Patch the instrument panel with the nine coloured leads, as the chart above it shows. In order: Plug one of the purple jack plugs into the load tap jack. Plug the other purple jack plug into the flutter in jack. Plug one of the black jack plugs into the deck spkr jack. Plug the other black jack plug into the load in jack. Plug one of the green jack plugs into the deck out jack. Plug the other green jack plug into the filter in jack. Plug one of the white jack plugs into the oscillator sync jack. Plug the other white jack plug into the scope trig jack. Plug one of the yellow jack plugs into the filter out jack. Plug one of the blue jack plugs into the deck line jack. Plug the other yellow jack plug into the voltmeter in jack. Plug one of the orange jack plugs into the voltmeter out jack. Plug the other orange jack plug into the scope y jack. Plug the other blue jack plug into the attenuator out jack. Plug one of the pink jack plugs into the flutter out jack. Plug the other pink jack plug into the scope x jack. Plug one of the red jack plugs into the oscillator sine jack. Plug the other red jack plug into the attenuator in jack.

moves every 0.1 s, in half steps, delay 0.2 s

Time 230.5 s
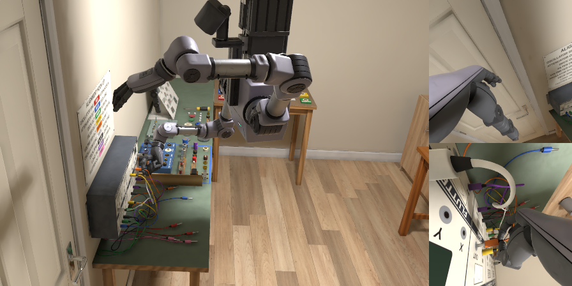C528 R423768683442507419543587477000t513540607i521554611m505545562r488543556l472540551e521737744 L448623537483598514598516508096t515512623i526395624m505394625r484394622l460398603e558595541

R484494497501500502500
R477492495
R475492496499500504500
R472488497
R466486494
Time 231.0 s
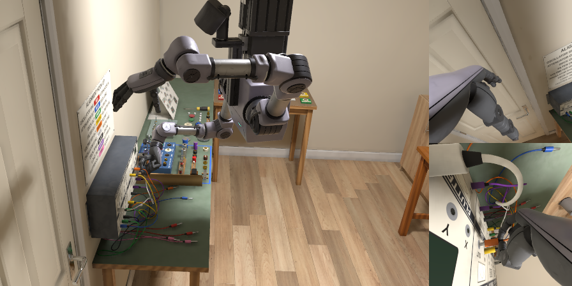C528 R421768683443507418543587478000t513541606i521554611m505545562r488543556l472540551e519738742 L449623537483598514598516508096t515512623i526395624m505394625r484394622l460398603e558595541

R466486494499500504500
R468486494500500506500
R471486495
hold
R482492497501500502500
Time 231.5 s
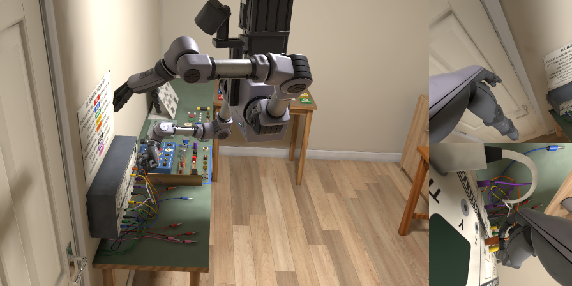C528 R418767682442506418542588477000t514543605i522556610m505545562r488543556l472540551e516738741 L449623537483598514598515508096t515512623i526395624m505394625r484394622l460398603e558595541

R490498501
R499502503500500500500
R505504503
R505504503
hold
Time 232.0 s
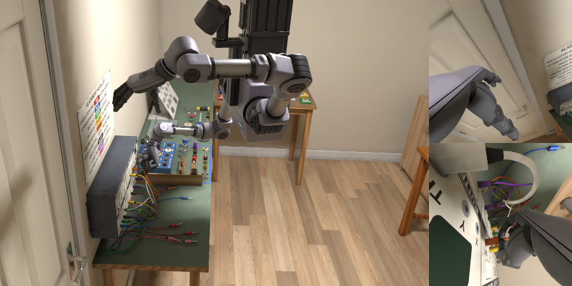C528 R419768683442507419543588477000t514542606i522555610m505545562r488543556l472540551e517738742 L448623537483598514598516508096t515512623i526395624m505394625r484394622l460398603e558595541

Rt502505499i499490494
Rt502504499i499491495
Ri499491494
R504500499t502500499i500497496m500499503r500499502l500499502
R504500501t501491501i501508498m500498507r500497506l501498505
R505500503t501485502i502515499m500500508r500498506l500499506
R507500508t500485502i501516500m500501507r500498507l500499505
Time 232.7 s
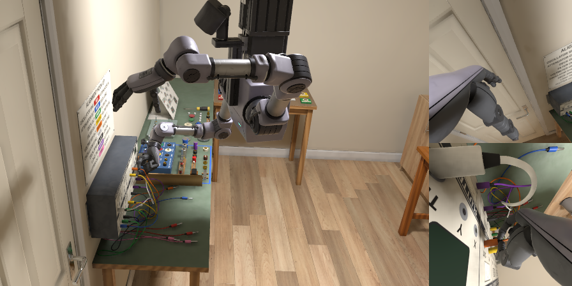C528 R419768683442507419542588477000t515538607i522554610m505544564r488543557l472539552e518738742 L448623537483598514598516508096t515512623i526395624m505394625r484394622l460398603e558595541

R508498518i501509501m500500506r500499505l500499504
R516496528t500496500i500503500
R542500532503496503500
R569504530505490509500t500500499
R575508530511472526500
